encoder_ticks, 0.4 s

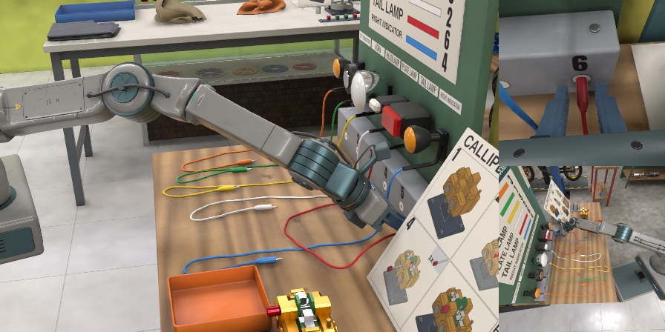R joints 29 73 -33 43 -97 -37 -70, 765 -506 48, 74 -22 -63, -26 -97 3, 26. Torso joints 466. Camera 127 -1277 639, 36 83 -43, 91 -41 -3
2382,2880,1674,2535,945,1629,1251,26,466

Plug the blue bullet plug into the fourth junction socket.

2374,2830,1691,2620,968,1634,1186,26,467
